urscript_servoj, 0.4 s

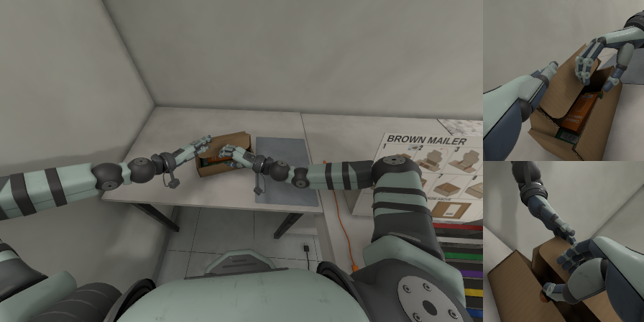R joints 81 43 61 112 -32 3 -109, 482 26 851, 37 71 -60, 28 53 80, 33, tips 13 17 104, 17 62 105, 4 63 105, -10 63 102. L joints 118 60 39 125 -4 11 -67, 480 107 860, 16 -50 -85, -79 45 -42, 24, tips 47 -87 62, 23 -120 81, 4 -129 86, -15 -120 85. Torso joints 615. Base. Head -5 54. Camera 126 -5 1338, 58 -5 -81, -8 -100 0
servoj([1.4192, 0.7562, 1.0580, 1.9559, -0.5613, 0.0480, -1.8970]) # right
rq_move(150) # right
set_thumb([0.013, 0.017, 0.104]) # right
set_index([0.017, 0.062, 0.105]) # right
set_middle([0.004, 0.063, 0.105]) # right
set_ring([-0.010, 0.063, 0.102]) # right
servoj([2.0598, 1.0411, 0.6879, 2.1848, -0.0696, 0.1853, -1.1758]) # left
rq_move(178) # left
set_thumb([0.047, -0.087, 0.062]) # left
set_index([0.023, -0.120, 0.081]) # left
set_middle([0.004, -0.129, 0.086]) # left
set_ring([-0.015, -0.120, 0.085]) # left
set_torso([0.615])
set_base([0.000, 0.000, 0.0000])
set_head([-0.0801, 0.9478])

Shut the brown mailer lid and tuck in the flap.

servoj([1.3723, 0.7291, 1.0431, 1.9029, -0.5981, 0.0225, -1.9148]) # right
rq_move(148) # right
set_ring([-0.010, 0.063, 0.103]) # right
servoj([2.0266, 1.0543, 0.6696, 2.2317, -0.1042, 0.2418, -1.2184]) # left
rq_move(177) # left
set_index([0.023, -0.120, 0.082]) # left
set_ring([-0.015, -0.123, 0.079]) # left
